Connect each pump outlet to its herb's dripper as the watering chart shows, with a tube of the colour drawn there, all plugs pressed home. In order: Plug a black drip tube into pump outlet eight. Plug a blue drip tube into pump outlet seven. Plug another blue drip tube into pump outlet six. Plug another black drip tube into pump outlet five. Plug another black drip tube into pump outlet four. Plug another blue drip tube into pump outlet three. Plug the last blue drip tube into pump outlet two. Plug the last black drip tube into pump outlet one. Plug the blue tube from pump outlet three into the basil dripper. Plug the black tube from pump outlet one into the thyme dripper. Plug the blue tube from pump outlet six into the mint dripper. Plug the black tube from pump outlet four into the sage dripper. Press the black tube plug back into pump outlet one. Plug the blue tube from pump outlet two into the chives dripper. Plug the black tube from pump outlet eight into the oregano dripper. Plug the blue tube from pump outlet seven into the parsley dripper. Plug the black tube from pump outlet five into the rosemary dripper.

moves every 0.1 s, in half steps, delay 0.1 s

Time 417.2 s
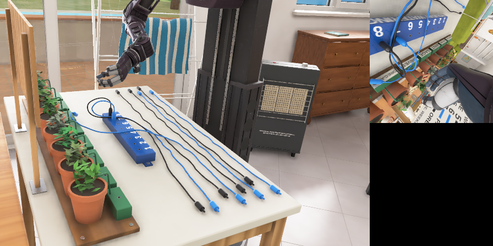C524 R435593536409534474536531412020t512523605i520555605m505555605r492534555l482532550e450550628

R454504532536488494500
R456506536538490494500
R456506536538490492500
R456510536536488492500
R454520536534488490500
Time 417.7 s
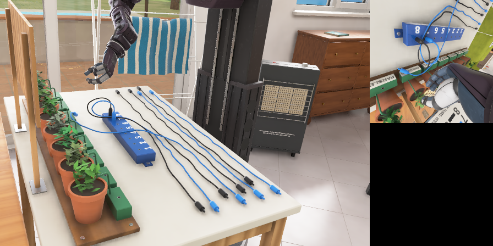C524 R424595545414546478547554430020t512523605i520555605m505555605r492534555l482532550e437537630

R458536530536488490500
R470562512536488490500
R488578488532488492500
R500578470524490494500
R510566462516494496500
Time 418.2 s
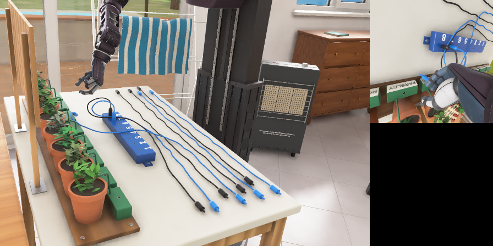C524 R418609548419557483557566451020t512523605i520555605m505555605r492534555l482532550e433535624

R512550466
R512534474504500498500
R508516486
R504504494500500500500
hold
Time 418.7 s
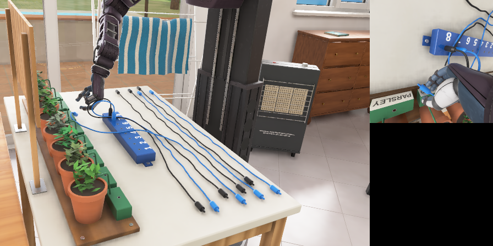C524 R419619541421559485559568455020t512523605i520555605m505555605r492534555l482532550e435542613

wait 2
R502500498
R502510492
R500520486
R498528482498500500500
R496530480
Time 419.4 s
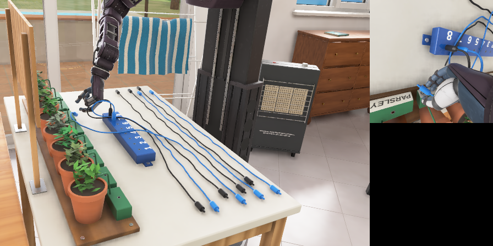C524 R419621540421559485559567455020t512523605i520555605m505555605r492534555l482532550e436544610

R492528484
R488520490
R488512494
R490508496
hold
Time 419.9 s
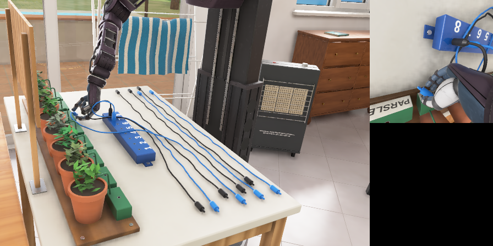C524 R416627537421559484559567455020t512523605i520555605m505555605r492534555l482532550e438546606

hold
R496502498500498500500
hold
R496502500500500500500t500502499
hold
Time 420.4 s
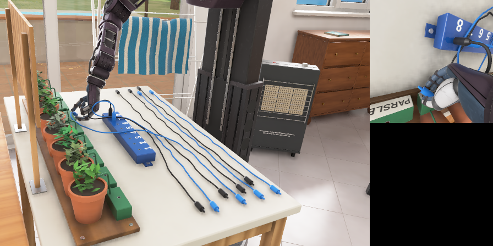C524 R416627537420558483559567455020t512523605i520555605m505555605r492534555l482532550e438546606

R498502498
Rt501502500
hold
Rt501505500i500497501m500495500
R500500500
Ri500496500
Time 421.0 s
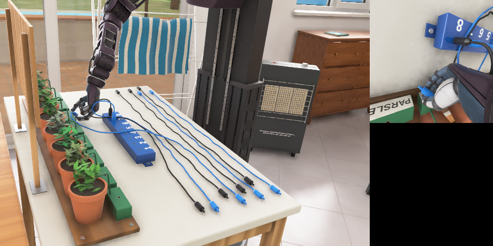C524 R416627537420558484558567455018t512523605i520554606m505553605r492534555l482532550e438546606

Rt501511497i499495498m500496498l500500499
Rt503524491i498489496m499490495r500500498l501500498
Rt504532486i498487495m499487493
Rt504532484i498485494m499485492r500500497l501500498
Rt504530484l501500498
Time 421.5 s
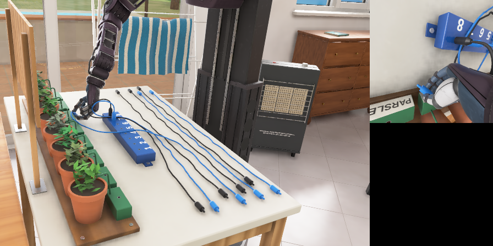C524 R416627537420558484559567455008t513530604i519550605m504550605r492534554l483532548e438546606

R504496500t504527486i498486494m501486493r500500498
R504490502t503523490i498488496m502489495r500500498l500500498
R506480504t501518493i498490497m502491496r500500498l500500498
R508470508t500514495i498493498m499492497r500500498
R510462512t499510497i498494498m500494498r500500498l500500498
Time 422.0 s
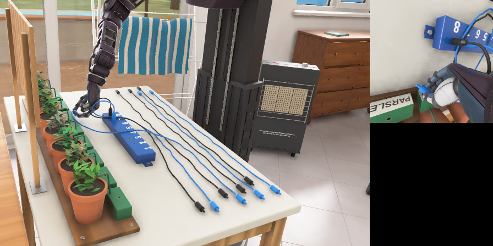C524 R417623538421558484559567455008t514530604i520550605m505550605r492533550l483533545e436545609

R512454514t499508498i499496499m500495499r500500498l500501498
R514450516t499506498r500501498l500501499
R512450514t499504499i499498500m500497499r499501500l500501500
R510462512r499502501l500501501
R506480506t499504499r500501502l500500502
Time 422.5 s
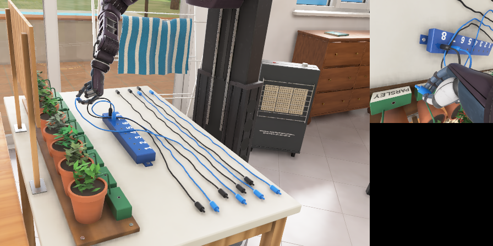C524 R420612542421558484559567455010t513528605i520550606m505550606r491534549l482534544e433539615

Rt499504499i500499499r500500502l500500502
Rt500503499r500499502l500499502
Rm500498499r500499502l500500502
Rr500500502
Rr500500502l501500502
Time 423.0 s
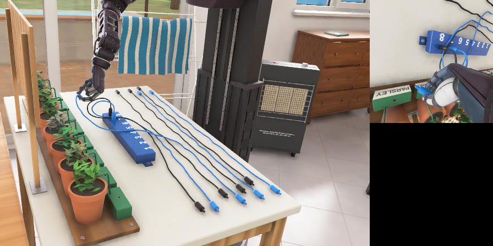C524 R420611542421558484559567455010t513528605i520550605m505550606r492534552l482534547e433539616

R502500502502500496500
R502502506502502488500r500500501
R500502512504502480500
R500504516506502476500r500500501
R502506518506502472500
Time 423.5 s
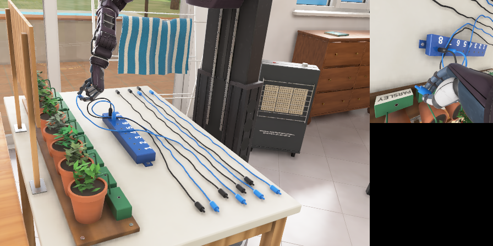C524 R420612544426566486564562455010t513528605i520550605m505550606r492534554l482533548e432537616

R504508520506504470500e482472500
R502506520506504468500e482474498
R500506518506504468500
R500508518508504468500
R500508520508504470500
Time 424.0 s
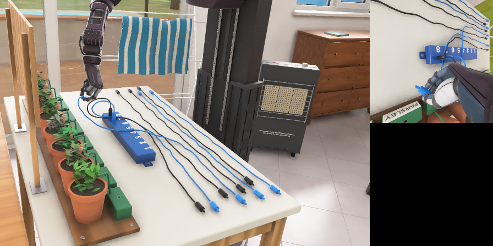C524 R421615549446584492577546456010t513528605i520550605m505550606r492534554l482533549e428532616

R504510520508504468500
R502510518506504468500
R502512514506504468500
R502516514506504470500
R502516512506504470500
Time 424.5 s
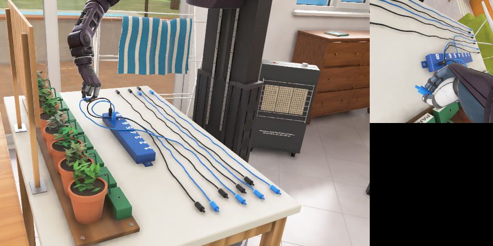C524 R421619554473596499586524456010t513528605i520550605m505550606r492534554l482533549e428532613

R502518512508504470500
R502518510508504468500
R502520508508504468500
R502522506506502470500
R502524506506502472500
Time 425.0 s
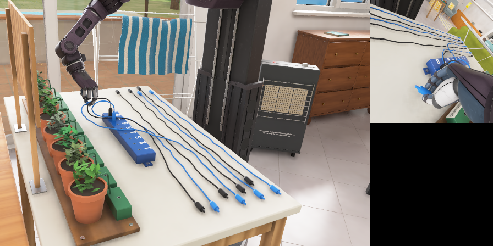C524 R422624557500600505589502454010t513528605i520550605m505550606r492534554l482533549e431539604

R502528506506502478500
R502532506504502488500
R502528504
R502522502
R502512500
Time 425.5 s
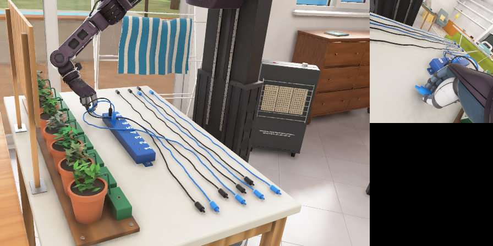C524 R423631558511599507588494453010t513528605i520550605m505550606r492534554l482533549e436545590

hold
hold
hold
hold
hold
R502498502
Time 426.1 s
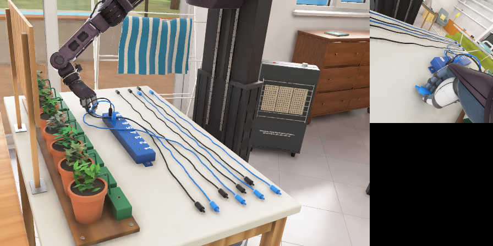C524 R423631558511599508588494453010t513528605i520550605m505550606r492534554l482533549e437545589

hold
hold
hold
Rt500502500i500500501m500498499
Rt500501500i500500501m500499500
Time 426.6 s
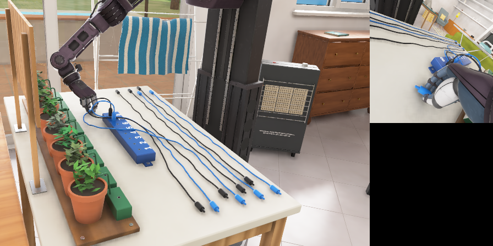C524 R423631559511599508588494453010t513528605i520550605m505550606r492534554l482533549e437545589

Rt500498500i500502500m500502500
Rt500496500i500504499m500504500
hold
Ri500502500m500504500
Ri500501501r500500501l500500501
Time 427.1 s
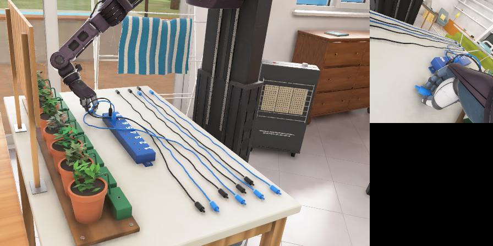C524 R423631559511599508588494453018t513524605i520554605m506554606r492534554l482533549e437545589

Ri500501500m500501499
Rt499500500
hold
hold
hold
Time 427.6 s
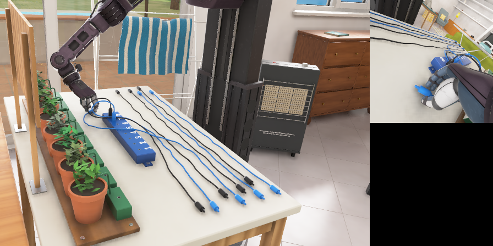C524 R423631559511599508588494453019t512523605i520555605m505555605r492534555l482533550e437545589

R502500500500496500500
R504502502500484500500
R504502506500480500500e516502450
R506504506
R506504506500496500500
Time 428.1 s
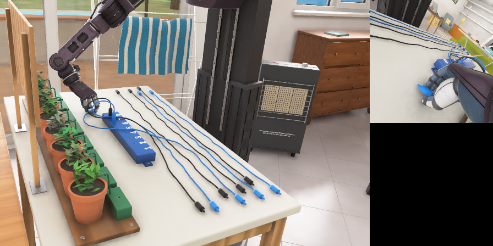C524 R423632559510599508592494461019t512523605i520555605m505555605r492534555l482533550e438545584

hold
hold
Rt502501499
hold
Rt502500500
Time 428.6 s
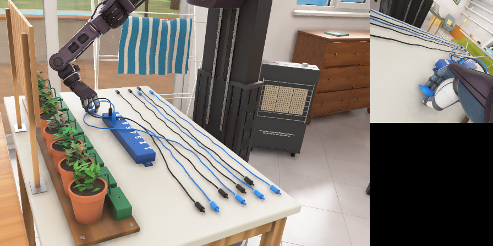C524 R423632560510599508592494462019t511524604i520555605m505555605r492534555l482533550e439545582

Rt502504500i500497500m500496500
R506502502i500496500
Rt501504500m500496500e498502510
Ri500499500m500499500
Rt502517495i499493498m499493497r500500499l500500499
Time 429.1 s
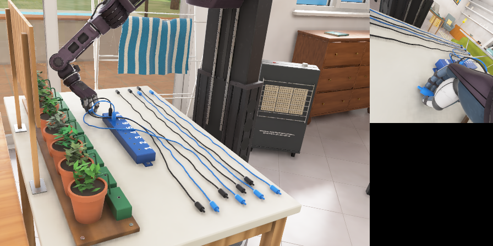C524 R423632560510599508592494462014t512525604i520551605m506551605r492534555l482533550e439546583

R508504502t505532484i498485494m499485492r500500497l500500498
Rt507540475i497480490m499480488
Rt506536478i496482491m499481489l501500498
R506500500t505534481m498482490r500500498l501501498
R504494500t505531483i497484493m500483491r500500498
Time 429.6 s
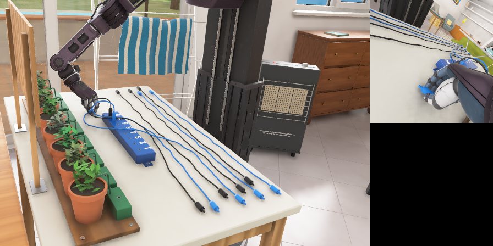C524 R423632560510599508592494462007t512530603i523548604m504550604r492534552l482533547e439546583

R502486500t505527487i492490496m499486494r500500498l500500498
R500472498t506521491i493495498m499490495r500500498l500500498
R498460494t506512496i496497499m502494497r500500498
R492450484t505506499i499498500m501496499r500500498l500500498
R486448474t503503499i499498499m500497499r500501498l500501498e474468508
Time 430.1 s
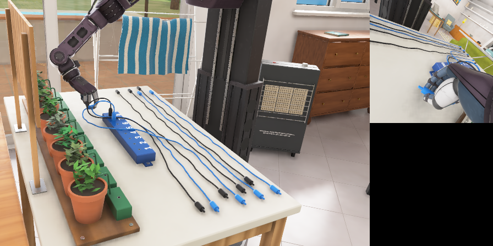C524 R423627559510599509592494462009t512529604i520550605m505550605r492534549l482534544e434543593

R482450470t501504499i499497499l500501499
R484456472t499504499m500498499
R490472480t499508498i499495499m500497499r499501500l500500501
Rt500514495i499493497m500494497
Rt501516494i499492497m500493497
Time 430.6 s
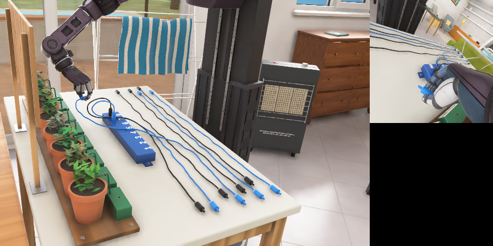C524 R419617553510599509592494462010t512528604i519550605m505550605r491535548l482535544e429536593

Rm500492497l500500499
Rt502516495r500501499
hold
Rt501515495
hold
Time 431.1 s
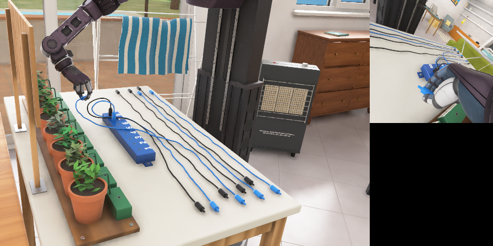C524 R419617553510599508592494462009t512528604i519550605m506550605r491536547l481535543e429536593

Rt501512496i499494498m499493497
Rt500510497i500495499m499494498
Rt500508497i500496499m499495498
R502498500t500507498
Rt500506498i499497499m500496498
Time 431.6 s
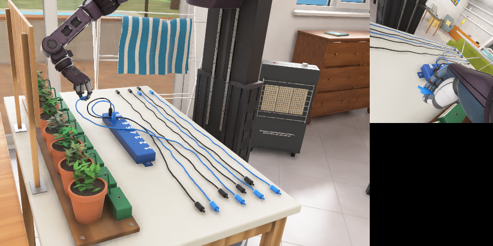C524 R419617553510599508592494462010t512528604i520550605m505550605r491536547l481535543e430536593

hold
Rr500500501l501500501
Rt500508498
R502496500500500502500t501514496i499494498m499493497r500499501
R504486500498502504500t502523491i499490496m499489494
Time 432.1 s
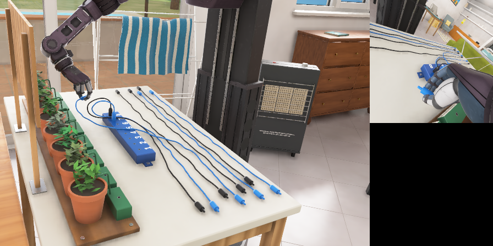C524 R419617553510599508592494462010t512527604i519550605m506550605r491536548l482535543e429536593

R506472498496504508500t503527488i498487495m499487493
R508454498492504514500t503525489i498488495r500500499e475460566
R510440494488506520500t503526488i498487495m498486493r500501499l500500499
R512432488484510526500t503528487i498487495m498485493
R512430482482512528500t504528486m498485492
